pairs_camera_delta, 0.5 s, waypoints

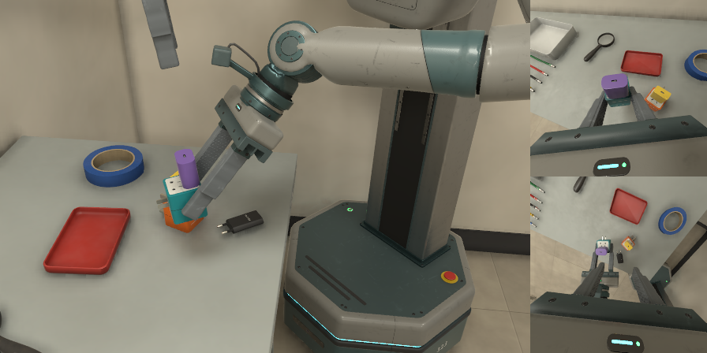R -132 -172 732, 15 84 53, -17 -50 85, 66. L -110 31 782, -61 76 24, -31 -50 81, 50. Camera 588, 0 -83 -56

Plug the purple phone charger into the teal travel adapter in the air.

R: position x=+1 y=+0 z=+0 | L: position x=-56 y=+83 z=-38 rotation rx=+0.3 ry=-9.5 rz=-0.1 grip=-10
